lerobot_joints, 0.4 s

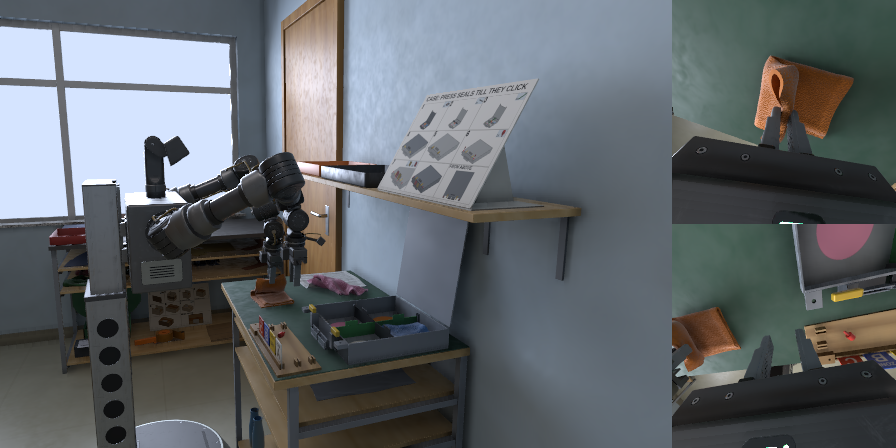R joints 127 35 -123 123 -61 20 -3, 449 -233 923, 0 7 -100, -3 -100 -7, 32. L joints 117 -10 -117 100 -66 24 15, 440 8 862, 0 20 -98, -1 -98 -20, 11. Torso joints 616. Base. Camera -53 -1699 1381, 40 90 -17, 91 -40 1
{"right_j1.pos": 127.2, "right_j2.pos": 34.6, "right_j3.pos": -122.8, "right_j4.pos": 123.4, "right_j5.pos": -61.1, "right_j6.pos": 20.0, "right_j7.pos": -2.5, "right_grip.pos": 29, "left_j1.pos": 116.8, "left_j2.pos": -10.1, "left_j3.pos": -116.9, "left_j4.pos": 100.3, "left_j5.pos": -65.8, "left_j6.pos": 24.2, "left_j7.pos": 15.5, "left_grip.pos": 10, "t1.pos": 615.5, "forward.pos": 0.0, "left.pos": 0.0, "turn_left.pos": 0.0}

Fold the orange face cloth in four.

{"right_j1.pos": 127.2, "right_j2.pos": 34.6, "right_j3.pos": -122.8, "right_j4.pos": 123.4, "right_j5.pos": -61.0, "right_j6.pos": 19.9, "right_j7.pos": -2.5, "right_grip.pos": 29, "left_j1.pos": 113.5, "left_j2.pos": -18.1, "left_j3.pos": -119.6, "left_j4.pos": 91.6, "left_j5.pos": -67.0, "left_j6.pos": 25.8, "left_j7.pos": 13.8, "left_grip.pos": 8, "t1.pos": 615.5, "forward.pos": -0.1, "left.pos": 0.0, "turn_left.pos": 0.0}
